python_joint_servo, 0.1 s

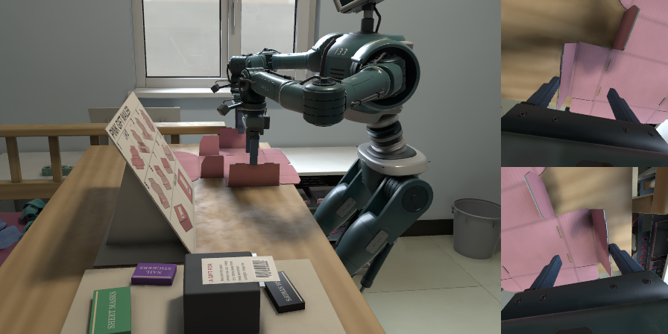R joints 80 51 -82 120 86 -91 68, 387 -179 85, 0 5 -100, 0 -100 -5, 90. L joints 82 48 -84 120 86 -89 72, 386 155 86, 1 -5 -100, 0 -100 5, 90. Torso joints 337. Base. Camera 543 1409 458, -12 -94 -31, -99 12 2
right.servo_j([1.401, 0.898, -1.438, 2.093, 1.496, -1.581, 1.184])
right.gripper.move(0.090)
left.servo_j([1.427, 0.833, -1.468, 2.092, 1.493, -1.560, 1.249])
left.gripper.move(0.090)
torso.move(0.337)
base.move(0.000, 0.000, 0.000)

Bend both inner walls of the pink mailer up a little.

right.servo_j([1.392, 0.905, -1.435, 2.093, 1.499, -1.560, 1.172])
left.servo_j([1.419, 0.840, -1.465, 2.094, 1.498, -1.544, 1.244])
